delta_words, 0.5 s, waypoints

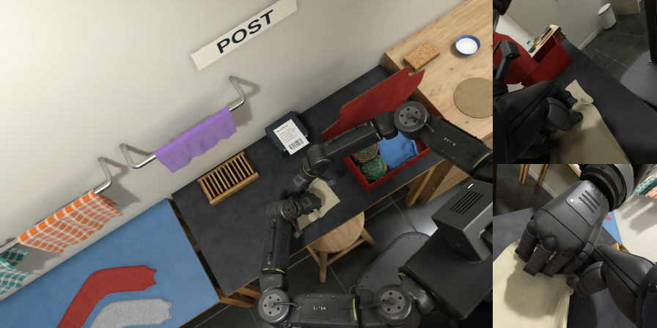R -103 1488 437, -1 100 -1, -87 -2 -50, 2, tips 14 35 102, 17 49 105, 3 50 105, -11 44 102, -23 46 92. L -62 1489 376, 2 100 2, -84 3 -54, 0, tips 14 -36 102, 18 -50 105, 3 -49 105, -11 -47 103, -24 -47 92. Base. Camera 1502, -18 92 35, 98 19 0

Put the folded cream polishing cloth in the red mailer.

R up 19 tipaway 0 close 2t502519491i501485494m501492497r500499500l500499500 L up 20 near 1 tipaway 0 close 1t502480490i498515494m501508497r501504499l501503500
